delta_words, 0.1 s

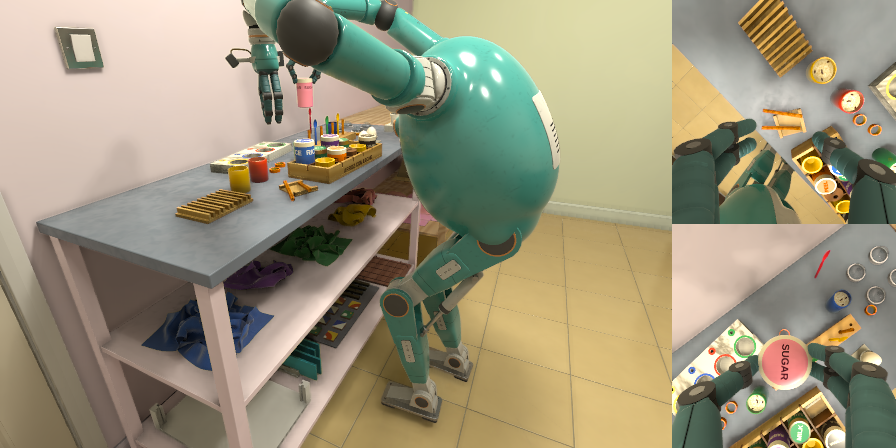R -114 77 1401, -14 94 32, 89 -2 46, 48, tips 0 -33 145, 12 33 147, -12 32 147. L -158 124 899, 0 100 0, -35 0 94, 61, tips 0 40 145, 12 -38 147, -12 -38 147. Base. Camera 1167, -1 41 91, 100 3 0

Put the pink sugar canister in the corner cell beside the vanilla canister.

R right 1 up 1 tipaway 0 close 15t500517496i500486498m500487498 L right 1 tipaway 0 close 1t500501501i500500500m500500500 B473471499
